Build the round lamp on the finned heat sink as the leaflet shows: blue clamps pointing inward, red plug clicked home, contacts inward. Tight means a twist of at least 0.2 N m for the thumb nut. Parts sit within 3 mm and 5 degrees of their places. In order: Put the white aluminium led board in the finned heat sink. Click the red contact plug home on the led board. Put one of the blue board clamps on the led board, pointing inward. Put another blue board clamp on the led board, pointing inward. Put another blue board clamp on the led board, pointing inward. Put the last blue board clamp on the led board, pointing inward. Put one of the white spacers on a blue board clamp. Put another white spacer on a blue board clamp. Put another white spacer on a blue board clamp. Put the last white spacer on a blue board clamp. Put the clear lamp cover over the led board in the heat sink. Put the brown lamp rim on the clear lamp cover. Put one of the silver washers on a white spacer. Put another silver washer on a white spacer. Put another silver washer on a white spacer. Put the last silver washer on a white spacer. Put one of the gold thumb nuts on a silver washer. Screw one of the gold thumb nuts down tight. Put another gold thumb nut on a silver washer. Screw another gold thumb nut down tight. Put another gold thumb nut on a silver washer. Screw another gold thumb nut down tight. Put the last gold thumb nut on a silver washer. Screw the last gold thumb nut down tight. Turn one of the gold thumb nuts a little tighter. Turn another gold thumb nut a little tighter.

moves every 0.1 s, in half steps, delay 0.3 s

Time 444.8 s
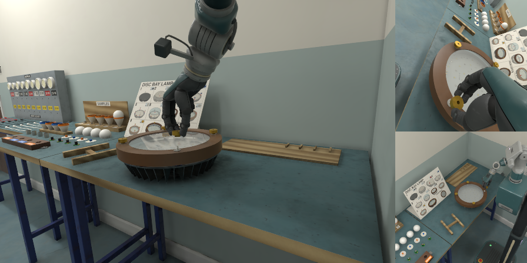C511 R487527383499600499434500575017t516533624i524566625m506563625r490543556l478542551e507438297

R508498501498502498500
R508500501
hold
hold
R496498500
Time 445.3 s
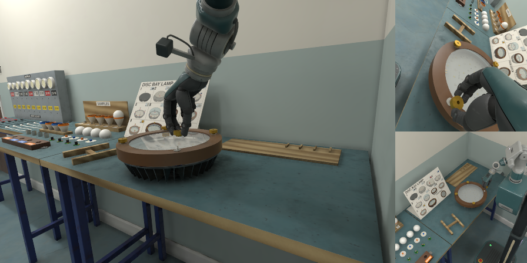C511 R488527383499600498435501576017t516533624i524566625m506563625r490543556l478542551e507438298

R494500502
R492510507
R485522513
R483526513
R485524513
R490522507
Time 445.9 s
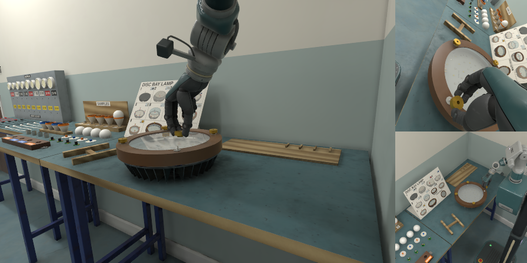C511 R488529385500600498435501576017t516533624i524566625m506563625r490543556l478542551e508440299

R494518504
R496510500
hold
hold
hold
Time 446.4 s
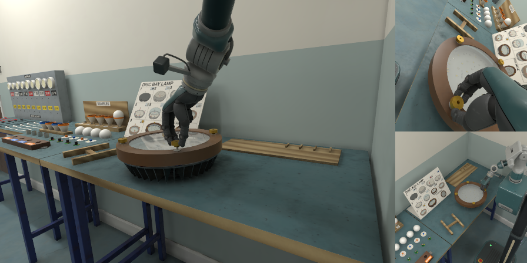C511 R486535387500600498435501576017t516533623i524566625m506563625r490543556l478542551e508444302

R494500498t502507498i499494499m501500500
R492502498500502500500
R492504498500512500500
R490504497500524500500t503508498i499493498m500498499
R490502495500534500500t504510497
